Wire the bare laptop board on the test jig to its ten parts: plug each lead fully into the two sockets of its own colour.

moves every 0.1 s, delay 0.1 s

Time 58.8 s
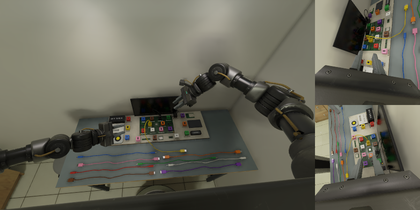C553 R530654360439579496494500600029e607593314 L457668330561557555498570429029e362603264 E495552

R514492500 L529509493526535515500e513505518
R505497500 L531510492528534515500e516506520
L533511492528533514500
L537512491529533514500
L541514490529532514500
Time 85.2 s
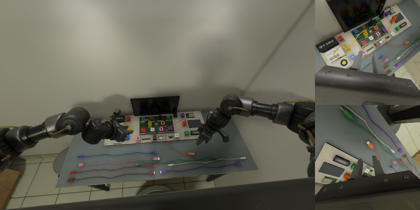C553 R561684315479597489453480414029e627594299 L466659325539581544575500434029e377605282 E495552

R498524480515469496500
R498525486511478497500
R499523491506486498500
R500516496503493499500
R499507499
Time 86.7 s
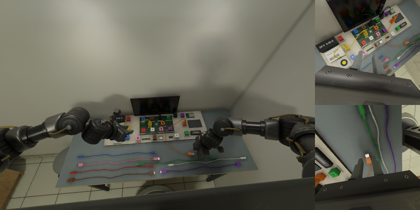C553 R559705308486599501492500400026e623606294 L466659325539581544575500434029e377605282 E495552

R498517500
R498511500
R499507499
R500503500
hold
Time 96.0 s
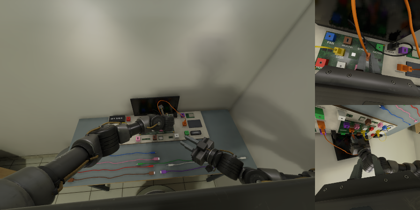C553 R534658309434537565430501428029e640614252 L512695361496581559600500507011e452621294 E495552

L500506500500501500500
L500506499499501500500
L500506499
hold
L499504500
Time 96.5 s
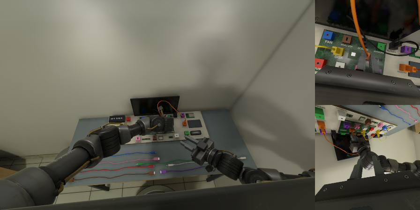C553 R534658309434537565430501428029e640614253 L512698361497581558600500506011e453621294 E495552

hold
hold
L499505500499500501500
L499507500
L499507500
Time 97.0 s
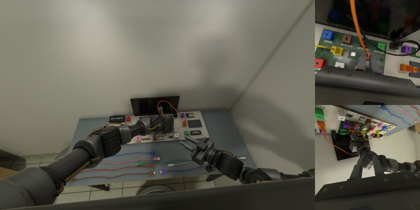C553 R534658309434537565430501428029e640614253 L512699361496581558600500506011e454621294 E495552

L499509500499500500500
L499512500498500500500
L499514500497500500500
L499514500
L499513500
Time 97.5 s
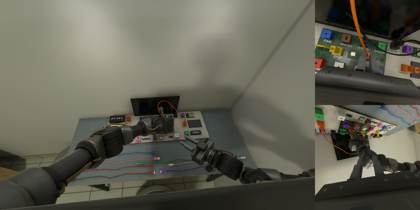C553 R534658310434537565430501428029e640614254 L513700362496581558600501506011e456621294 E495552

hold
hold
hold
L499505500499500500500
L499500500500500500500e496499503
L499499500
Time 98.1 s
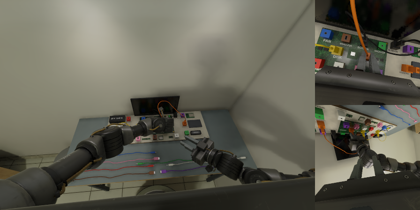C553 R534658310434537565430501428029e640614253 L512700362496581558600500506011e456621293 E495552

L500498500
hold
hold
hold
L500498500500500500518
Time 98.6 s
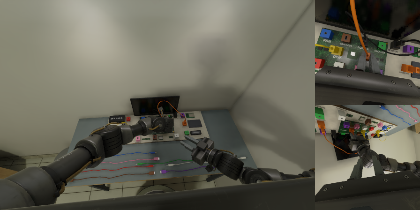C553 R534658309434537565430501428029e640614253 L512700361496581558600501506011e455621294 E495552

hold
hold
hold
L499500499
L500494495
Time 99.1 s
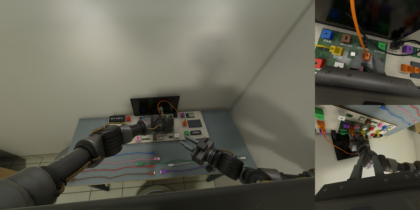C553 R534658309434537565430501428029e640614253 L512700361496581558600500506029e455621294 E495552

L500486491
L500477486
L499471483500502500500
L498469482497510504500
L496471484494520508500
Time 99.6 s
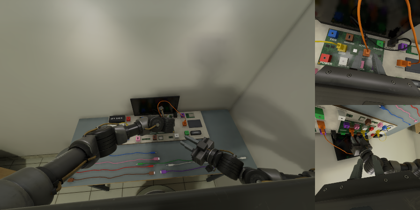C553 R534658309434537565430501428029e640614253 L512691356497581558600500505029e448623294 E495552

L495476486493529511500e485500501
L494482487492535512500
L493486487492538512500
L492489486493541511500
L491492485495543510500e481487512
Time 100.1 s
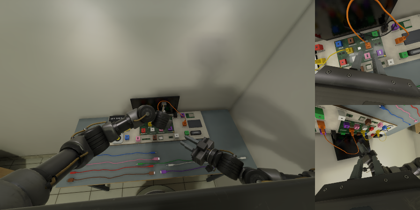C553 R534658309434537565430501428029e640614253 L510680349507587549592514462029e440623294 E495552

L489494485497543509500e476484514
L489497485500544507500
L489499485502545506500
L489500484505545505500
L489501485508545503500
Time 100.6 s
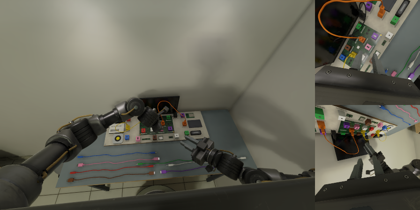C553 R534658309434537565430501428029e640614252 L505677341526591532531524408029e427617299 E495552

L489503485510544501500
L489503486513543501500
L490503486516542500500
L491504487518541499500
L490504487520539499500
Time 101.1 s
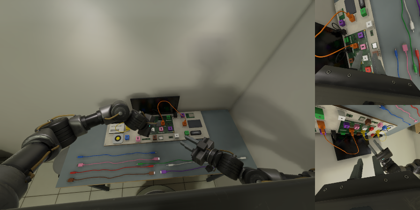C553 R534658309434537565430501428029e640614252 L500678334544587524459542419029e410614297 E495552

L490505487522538499500
L490505487523537499500
L490506487525538499500
L491506487526537499500
L490508487527536499500
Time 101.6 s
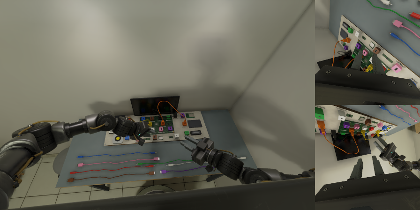C553 R534658309434537565430501428029e640614253 L495680327560577520425563481029e396613291 E495552

L490508487528535500500e483494493
L490509486529535500500
L490510485530535500500
L489513483530535500500
L488516483531534500500
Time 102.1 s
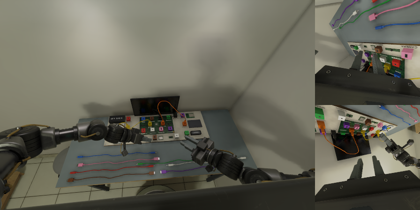C553 R534658309434537565430501428029e640614252 L489685320572568514438553558029e388611287 E495552

L489518483531533500500
L491521483529531500500
L493523485526528500500
L497525489519520500500
L500523494513513499500
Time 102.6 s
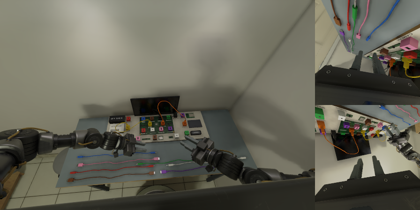C553 R534658309434537565430501428029e640614253 L484694312578563505484512598029e386611285 E495552

L502516497
L500507499502502500500
hold
hold
hold
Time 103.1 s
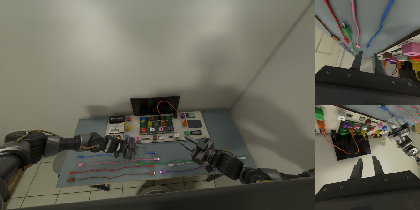C553 R534658309434537565430501428029e640614253 L484701310579561503496500600029e389614285 E495552

L509507500500500500491
L517514501
L521518500
L519517502
L517515500
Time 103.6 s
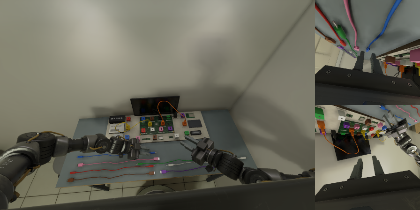C553 R534658309434537565430501428029e640614252 L491707310579561503496500600020e395618286 E495552

L513511501
L509508500
L506505500
hold
hold
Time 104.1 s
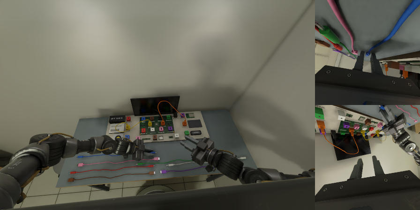C553 R535658310434537565430501428029e640614253 L496710311579561503496500600020e402622286 E495552

hold
L503503500500500500480
hold
hold
hold
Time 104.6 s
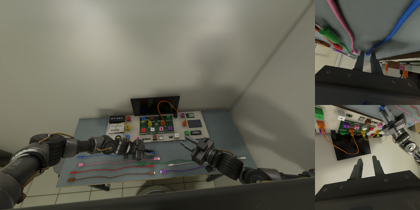C553 R534658310434537565430501428029e640614253 L495710311579561503496500600019e402622286 E495552

L503503500
hold
L502502500
L501497499
L501490499
L501481500
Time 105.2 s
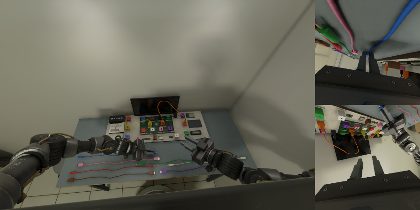C553 R534658309434537565430501428029e640614253 L496710311579561503496500600009e402622286 E495552

L500476500
L500483500
L499493500
hold
hold
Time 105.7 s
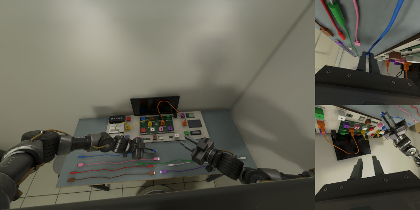C553 R534658309434537565430501428029e640614253 L496702310579561503496500600009e398618288 E495552

hold
hold
L504486502497498500500
L510472505493494500500
L521462511485487500500
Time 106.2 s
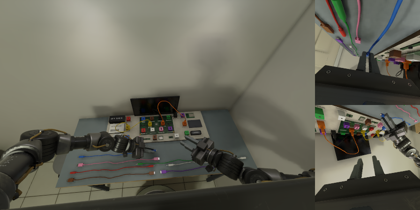C553 R534658309434537565430501428029e640614253 L497699311579561504493503600009e397617288 E495552

L531462515477479500500
L539465519471473500500
L543470520468471500500e530499517
L545473521467469499500e536500517
L546475522466467499500
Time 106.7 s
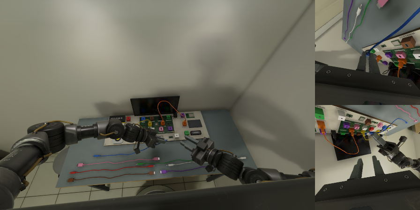C553 R534658309434537565430501428029e640614253 L515681319576564507456544578009e404615294 E495552

L546476523466466498500
L545476523468465498500
L542473524469464497500
L534469525471463496500
L503472527473463494500
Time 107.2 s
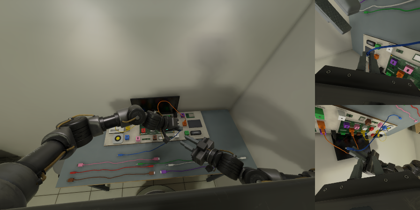C553 R534658309434537565430501428029e640614252 L537668331572568515431572506009e426616300 E495552

L471479529475462492500
L446488529476460490500
L440495526478461489500
L440501525478461488500
L445505524479462488500
